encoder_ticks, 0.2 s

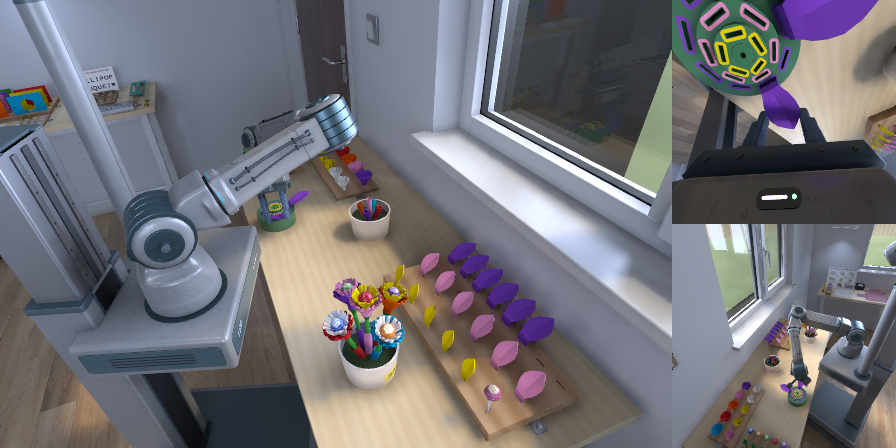R joints -27 74 72 114 -70 91 -130, 197 355 46, 14 -43 -89, 98 -7 18, 44. Torso joints 521. Base. Camera 410 -601 704, -4 81 -59, 100 -1 -9
1746,2895,2865,3340,1252,3087,570,44,521,0,0,2048

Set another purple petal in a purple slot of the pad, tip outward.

1746,2895,2865,3342,1252,3086,571,50,521,0,0,2048
